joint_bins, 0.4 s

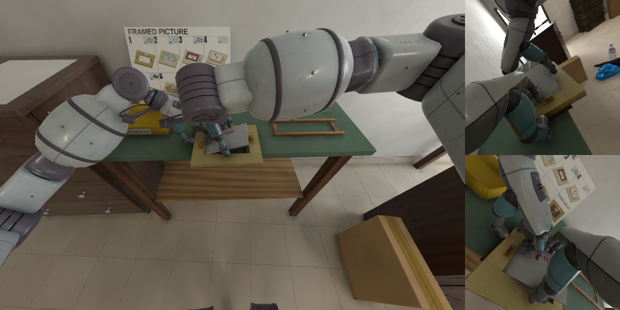R joints 131 28 -96 125 55 -102 91, 639 -1 46, 0 -26 -97, 100 -2 1, 101, tips 21 -4 153, 30 118 154, 6 118 155. L joints 83 43 -40 110 97 -77 -41, 662 91 13, 0 -19 -98, 2 98 -19, 21, tips 24 -30 134, 26 -85 137, 9 -56 80. Torso joints 270. Base. Camera 256 -4 414, 64 -3 -77, -5 -100 0

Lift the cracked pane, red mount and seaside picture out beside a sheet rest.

128 128 128 128 128 128 128 175 129 146 130 128 117 129 128 121 128 128 128 128 128 128 128 129 47 128 128 128 128 128 127 128 128 128 128 128 128 128
